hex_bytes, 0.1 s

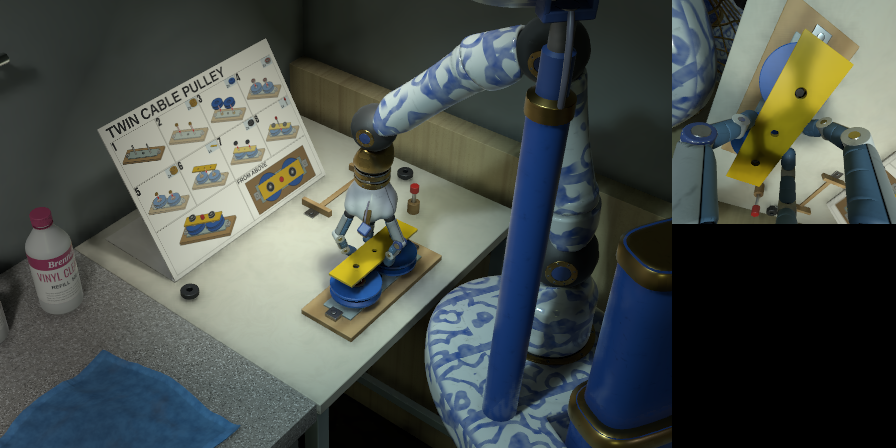R 57 1046 1230, -1 100 2, -78 -2 63, 50, tips 0 -41 147, 22 19 144, -21 19 144. Base. Camera 1130, 0 63 78, 100 0 0

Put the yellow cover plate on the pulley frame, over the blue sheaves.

803802813800800800C17800800800800800800800800800800800800
